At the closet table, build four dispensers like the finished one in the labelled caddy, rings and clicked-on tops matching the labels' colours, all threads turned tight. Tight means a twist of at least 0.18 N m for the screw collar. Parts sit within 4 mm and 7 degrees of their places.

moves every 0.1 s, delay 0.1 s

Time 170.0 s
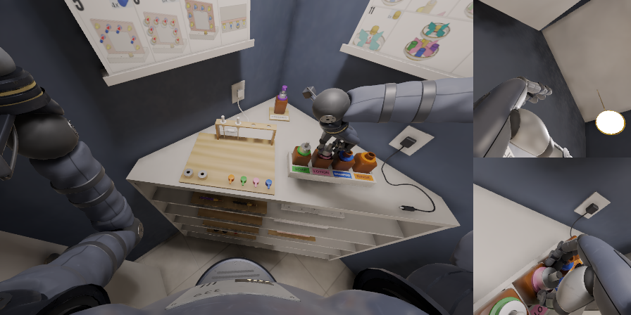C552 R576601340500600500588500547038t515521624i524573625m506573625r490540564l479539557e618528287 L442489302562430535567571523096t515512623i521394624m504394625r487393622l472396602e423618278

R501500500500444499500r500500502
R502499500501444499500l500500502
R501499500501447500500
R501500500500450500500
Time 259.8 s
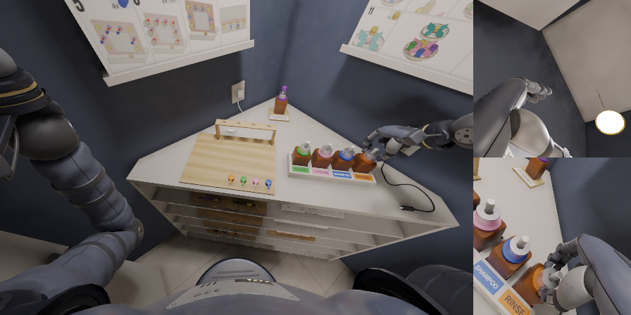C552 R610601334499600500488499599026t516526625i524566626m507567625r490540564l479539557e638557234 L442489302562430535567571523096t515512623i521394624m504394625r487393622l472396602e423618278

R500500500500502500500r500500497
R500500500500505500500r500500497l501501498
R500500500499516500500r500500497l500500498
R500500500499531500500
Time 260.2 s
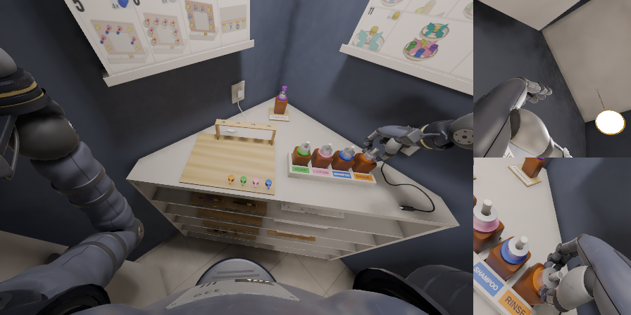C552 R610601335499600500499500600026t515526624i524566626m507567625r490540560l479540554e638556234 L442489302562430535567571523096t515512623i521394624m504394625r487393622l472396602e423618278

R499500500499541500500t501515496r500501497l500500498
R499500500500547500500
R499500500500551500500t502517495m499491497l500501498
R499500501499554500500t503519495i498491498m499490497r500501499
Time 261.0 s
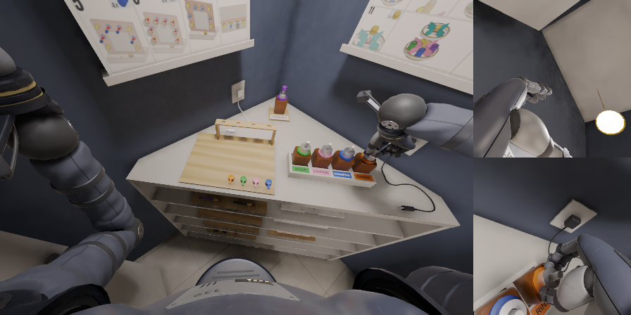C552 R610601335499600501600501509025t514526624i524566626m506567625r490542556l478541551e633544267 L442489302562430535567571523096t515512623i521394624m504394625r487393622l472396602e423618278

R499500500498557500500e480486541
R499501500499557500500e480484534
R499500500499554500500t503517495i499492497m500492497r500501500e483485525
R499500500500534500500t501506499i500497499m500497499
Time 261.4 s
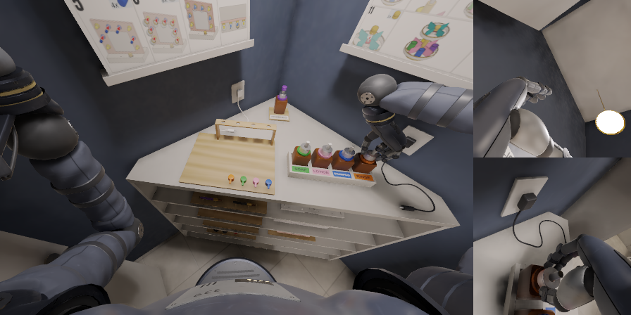C552 R610601335500600500574500433025t515526624i524566625m506567625r490542556l478542551e624538282 L442489302562430535567571523096t515512623i521394624m504394625r487393622l472396602e423618278

R500500500500508500500t500499500i500501500m500501500r500499500
R500500499500478501500t500498500i500502500m500502500r500499500
R500500499500456501500t500497500i499503500m500503500
R500500499501446500500t499496500i500504500m500504500
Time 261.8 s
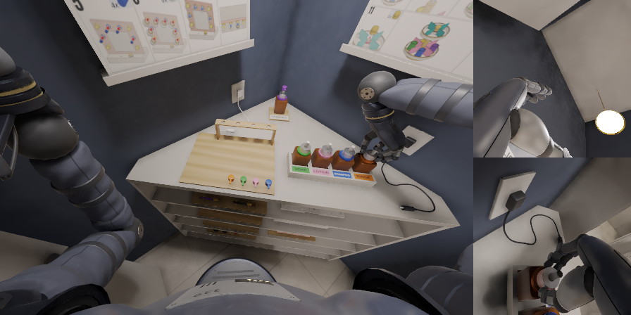C552 R610601335499600500587501451031t515524625i524569625m506570625r490542556l478542551e626538279 L442489302562430535567571523096t515512623i521394624m504394625r487393622l472396602e423618278

R500500499501444500500t500496500i500505500m500504500r500499502l500500502
R500499500501443500500m500502500r500499506l501498505e520510457
R500500500501443500500r500499505l501497504
R500500499500443500500l501498504
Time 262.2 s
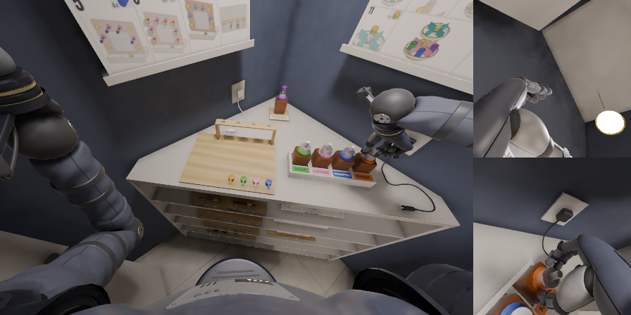C552 R610601335499600500595501532038t515520625i524574625m506573625r490540561l478540555e634543262 L442489302562430535567571523096t515512623i521394624m504394625r487393622l472396602e423618278

R500500499500444500500r500500502l500500503
R500500499501446500500i500499500r500500502l500500503
R500500499501448500500t500502500i500498500m500498500r500500504l500500503
R501500500501451501500t500506500i500495500m500495500
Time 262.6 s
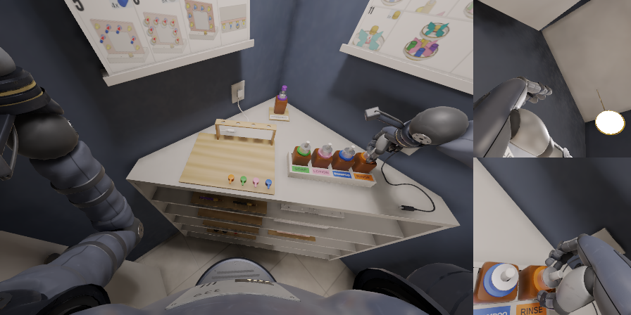C552 R609601334500600499542501591038t515520625i524573625m506573625r490540564l478539559e638554241 L442489302562430535567571523096t515512623i521394624m504394625r487393622l472396602e423618278

R502500500501454501500i500495500m500495500
R502499501501460501500t500505500i500495500m500495500
R501499501t500505500i500495500m500498500
R500500500500499500500t500500499i500494500m500500499
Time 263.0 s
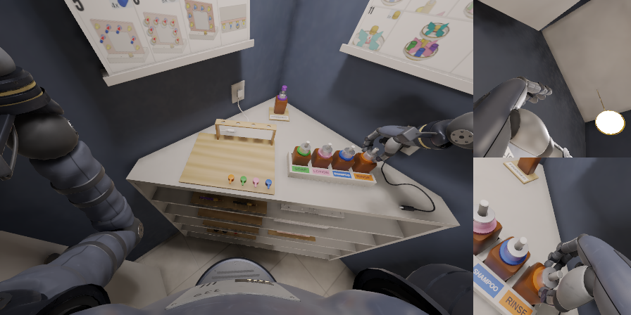C552 R610601335499600500491500600028t515525625i524568626m506568626r490540566l478539560e637557234 L442489302562430535567571523096t515512623i521394624m504394625r487393622l472396602e422618278

R500500500500515500500t500506498i499497499m500497499l501500499
R500500500500525500500t501514496i499495498m500493498r500500497l501500498
R499500500500529500500t502520495i498493497m500491497l501500497
R499500500500527500500t502515497i499494499m500493498r500500497
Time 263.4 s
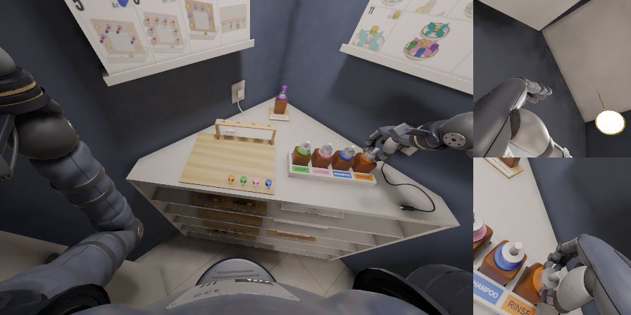C552 R610601334499600500521500598026t514526624i524566625m506567625r490540564l479539558e638556236 L442489302562430535567571523096t515512623i521394624m504394625r487393622l472396602e423618278

R500500500500516500500i499494499r500500497l501500497
Rt502516496i499493498m500492497r500500497
Rr500500497l500500498
R500500500t503517496i499492498r500501497l500500498
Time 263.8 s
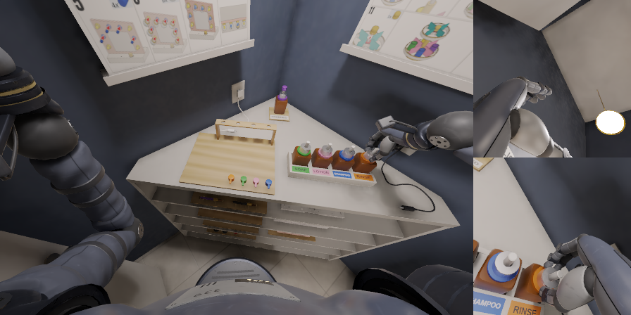C552 R610601334499600500535500594025t514526624i524566625m506567625r490540560l479539555e638555238 L442489302562430535567571523096t515512623i521394624m504394625r487393622l472396602e423618278

R500500500500503500500t503521493i498490497m500490496l500500498
R500500500500512500500t504528490i498487496m499487495r500501498l500501498
R499500500499521500500t504530489i498486495m499486494r500501498
R499500500499525500500i498485495m499485494l500501499
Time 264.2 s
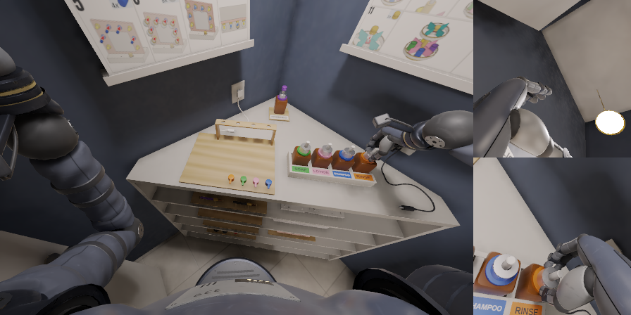C552 R610601335499600500550500587024t515527624i524566625m505567625r490541558l479540552e638553242 L442489302562430535567571523096t515512623i521394624m504394625r487393622l472396602e423618278

R500500500500526500500t504530489m500485494r500501499l500501499
R500499500500526500500t504531488m500485494r500501499l500501499
R500500500500526500500t505532488i497485495
R499500501499526500500t505532487m500484493r499501499
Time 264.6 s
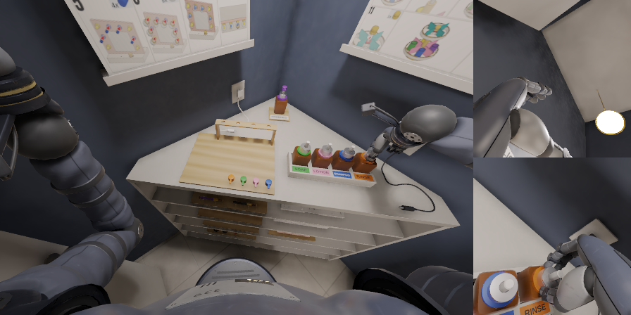C552 R610601334499600500575500566024t514527624i524566625m506567625r490542557l478541551e637550249 L442489302562430535567571523096t515512623i521394624m504394625r487393622l472396602e423618278

R499500501499526500500e493485528
R500500500500526500500
R500499500500525500500
R500500499499519500500t509532487i498485495
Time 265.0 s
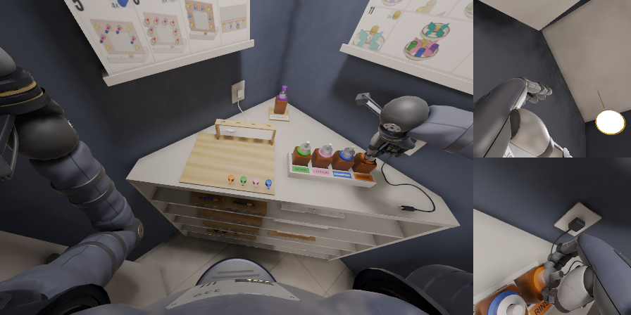C552 R610601335499600501596501529024t510528624i524565625m507568625r490543556l478542551e634544263 L442489302562430535567571523096t515512623i521394624m504394625r487393622l472396602e423618278

R500500499499512500500
R500499499500499500500t513532487m499481492
hold
Rt514532487
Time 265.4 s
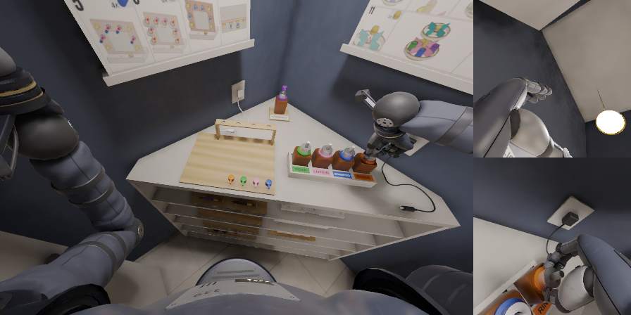C552 R610601335499600500597500525024t510528624i525565625m507568625r490543556l478542551e634544264 L442489302562430535567571523096t515512623i521394624m504394625r487393622l472396602e423618278

R500500500500501500500
hold
Rt513530489i497487496m498483493
Rt506514497i498494499m499492498
R500499500t500499500i500501500m501500500
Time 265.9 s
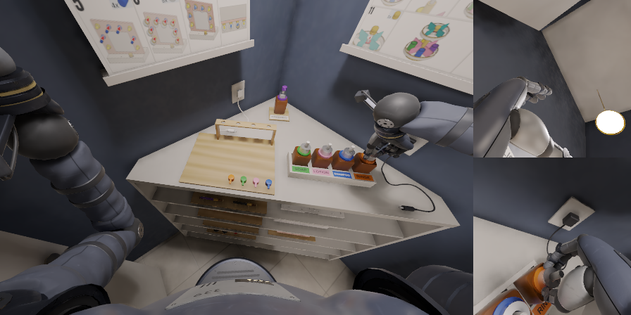C552 R610601335500600500597500525024t511527624i525565625m507568625r490543556l478542551e634544264 L442489302562430535567571523096t515512623i521394624m504394625r487393622l472396602e423618278

Rt500498500i500502500m501502500
R500499499t501498500i500503500m500503500
Rt501497500i500503500m500503500
Rt502494500i500506500m499505500r500499502l500499502
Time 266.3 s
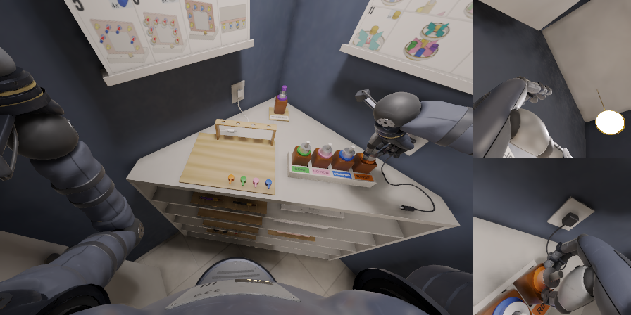C552 R610601335499600500597500524031t511524624i525569625m508572625r490543556l478542551e634544264 L442489302562430535567571523096t515512623i521394624m504394625r487393622l472396602e423618278

Rt503495500i499505500m499502500r500498506l500499503
Rt503498500i499503500r500500505l501497504
Rr500499503l501499505
R500495500t502501500r500500502
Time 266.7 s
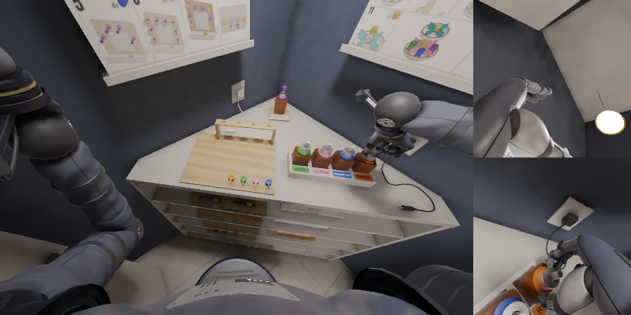C552 R610601335499600500597500524039t514520624i524573625m507574625r490541561l478539556e634544264 L442489302562430535567571523096t515512623i521394624m504394625r487393622l472396602e423618278

R499487500r500500502l500501503
R497474500r500500502l500500502
R493462499r500500502
R482461497500499500500
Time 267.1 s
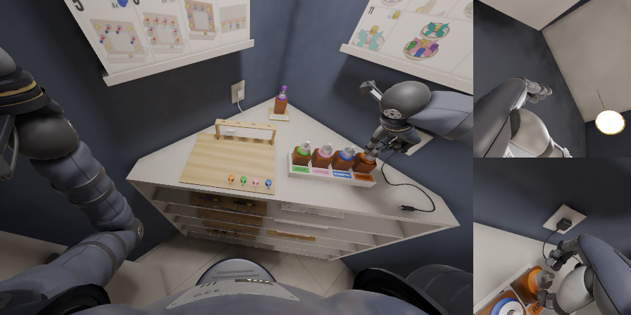C552 R608591335499600501597500524038t515520624i524573625m507574625r490541564l478539559e633542264 L442489302562430535567571523096t515512623i521394624m504394625r487393622l472396602e423618278

R469470495500498500500t500501500i500499500m500498500r500499502
R458485493500497500500t500502500l501500500e489484521
R452499492500497500500t500500501m500499500e485481526
R450510492499497500500t500503500i500499500m500498500e481479530
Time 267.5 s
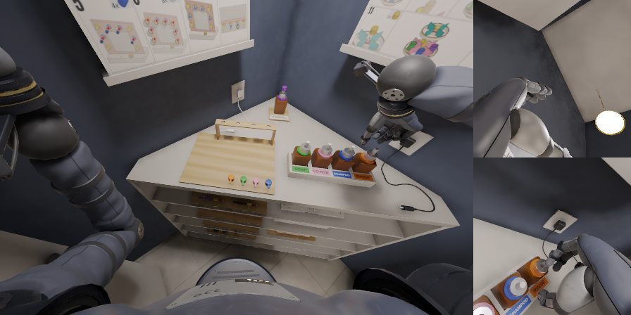C552 R592583332500600501596500527036t515521624i524572625m507572625r490540566l479539559e629535272 L442489302562430535567571523096t515512623i521394624m504394625r487393622l472396602e423618278

R450515492499497500500t500501500m500499500e477479533
R452519492t500505499i500498500m500498499e473479534
R453522492500498501500t499500500i500499500m499500500e470485535
R453523492500497501500t500499500m500501500e468492536
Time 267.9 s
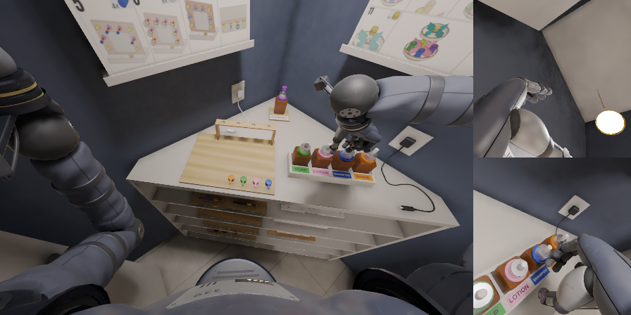C552 R571591329500600501595500531031t515525624i524571625m506570625r490540566l479539559e618527287 L442489302562430535567571523096t515512623i521394624m504394625r487393622l472396602e423618278

R453524492499497500500m500501500e462489537
R454524493500497500500e456490536
R454523493500497500500e456497534
R454523492
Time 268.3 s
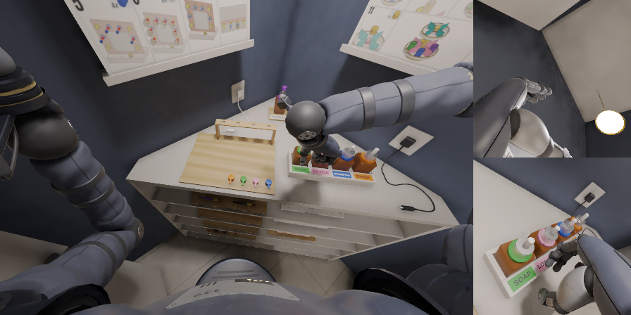C552 R551601325501600500594499535033t515523624i524571625m506571625r490540566l479539559e599524303 L442489302562430535567571523096t515512623i521394624m504394625r487393622l472396602e423618278

R454523492500498501500
R456524493500497501500
R459523493500497501500
R469520495
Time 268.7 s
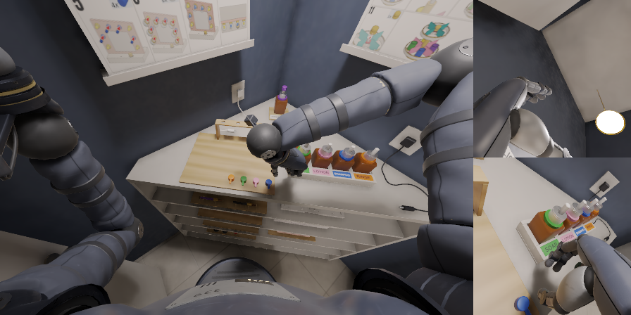C552 R532612322500600500593500538033t515523624i524571625m506571625r490540566l479539559e580530315 L442489302562430535567571523096t515512623i521394624m504394625r487393622l472396602e423618278

R481516497500499500500
R492510498
R498504499
hold
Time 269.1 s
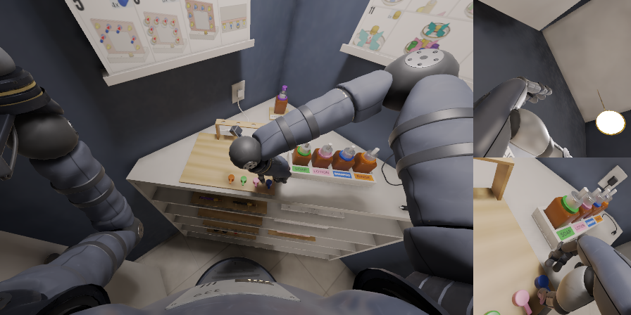C552 R527616321500600500592499539033t515523624i524571625m506571625r490540566l479539559e573534317 L442489302562430535567571523096t515512623i521394624m504394625r487393622l472396602e423618278

hold
R500505500t500501500i500499500m500499500
R499510500499499501500t500505500i500496500m500496500
R500513499i500496500
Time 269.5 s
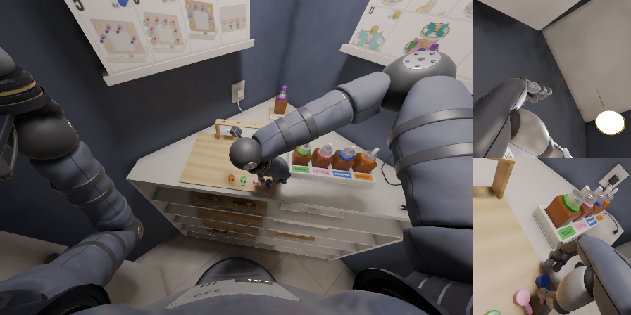C552 R527618321500600500592500539030t515524624i524569625m506570625r490540566l479539559e573535318 L442489302562430535567571523096t515512623i521394624m504394625r487393622l472396602e423618278

R500512499500500500500t500504500i500496500m500496500
R500507500t500504500i500496500m500496500
R500502500i500496500m500496500
Rt500504500i500496500m500496500
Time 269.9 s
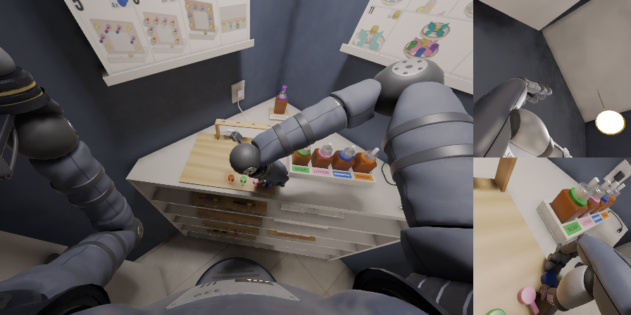C552 R527622321500600500592500539020t515530624i524564625m506564625r490540566l479539559e573537318 L442489302562430535567571523096t515512623i521394624m504394625r487393622l472396602e423618278

Rt500504500i500495500m500496500
Rt500499500i500495500m500501500
Ri500495500m500501500
Rt500504499i499499499m500498499
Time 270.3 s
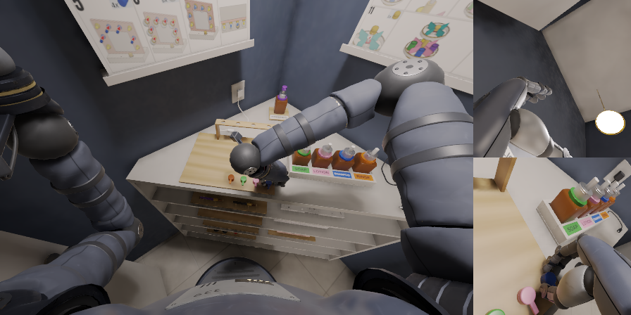C552 R527622321500600500592500539017t515529624i524559626m506564625r490540566l479539559e573537318 L442489302562430535567571523096t515512623i521394624m504394625r487393622l472396602e423618278

Rt501510498i499499499m500495499r500500498l500500499
Rr500500497l500500497
Rt501509498i499497499l501500497
R500499500t500511497i499495499m500494498r500500497
